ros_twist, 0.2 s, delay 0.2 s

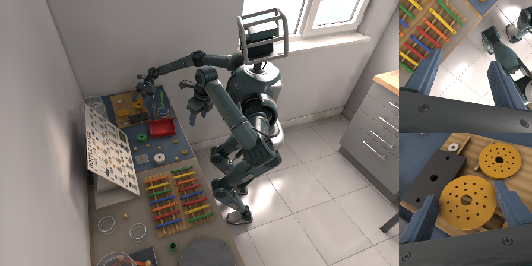R 669 -193 62, 41 72 -56, 87 -50 0, 70. L 303 286 341, 13 -11 -99, -64 -77 0, 59. Base. Camera 307 1041 979, -1 -72 -69, -100 0 2

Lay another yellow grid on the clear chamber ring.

right_twist: {linear: {x: -0.019, y: -0.002, z: 0.233}, angular: {x: 0.01, y: -0.01, z: -0.10}}
right_gripper: {position: 0.067}
left_twist: {linear: {x: 0.000, y: 0.000, z: 0.000}, angular: {x: 0.00, y: 0.00, z: 0.00}}
left_gripper: {position: 0.059}
cmd_vel: {linear: {x: 0.000, y: 0.000}, angular: {z: 0.00}}
